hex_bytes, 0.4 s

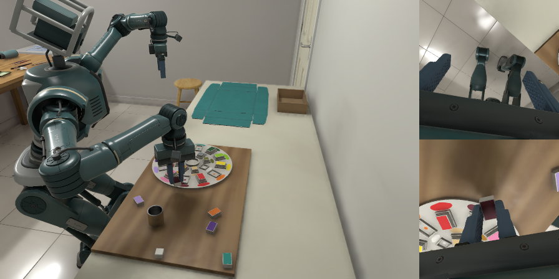R -99 541 730, -1 100 0, -92 -1 -38, 20. L -205 356 1249, 0 100 0, 24 0 -97, 110. Base. Camera 607, 0 48 87, 100 -1 0

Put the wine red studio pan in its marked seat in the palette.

6D56EB81B80D7F9BA5DA1800800800800800800000800800800
